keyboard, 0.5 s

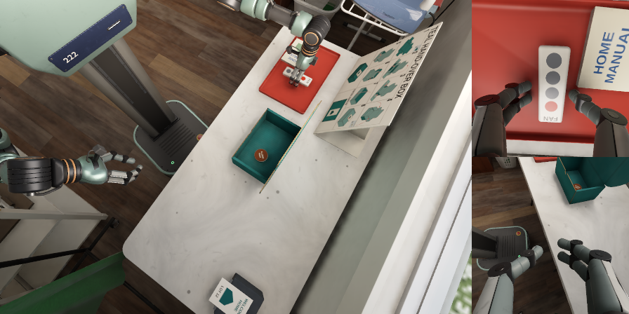R -337 639 160, 52 81 27, 63 -15 -76, 22, tips 0 -21 146, 12 19 146, -12 19 146. L 235 833 594, -1 100 -1, 55 2 83, 57, tips 0 38 145, 12 -37 146, -12 -37 146. Base. Camera 853, -4 96 28, 100 4 0

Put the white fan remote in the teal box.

L> x24 thumb 0 -12 0 index 0 12 0 middle 0 12 0
